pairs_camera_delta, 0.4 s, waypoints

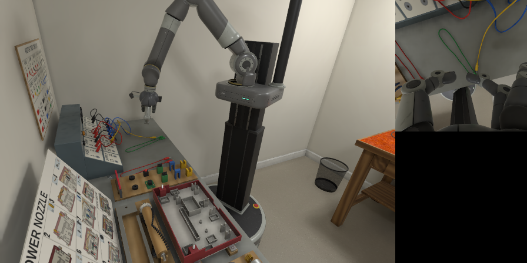R -282 -59 1164, -18 88 43, -15 -46 88, 19, tips 0 -22 157, 30 125 157, 0 20 160, -30 125 157. Base. Camera 609, 6 -90 -43

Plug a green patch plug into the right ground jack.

position x=+34 y=+5 z=+48 rotation rx=+13.0 ry=-10.1 rz=-19.3 grip=-1 thumb thumb_x=+0 thumb_y=+0 thumb_z=+0 index index_x=+0 index_y=-1 index_z=+0 middle middle_x=+0 middle_y=+0 middle_z=+0 ring ring_x=+0 ring_y=+0 ring_z=+0
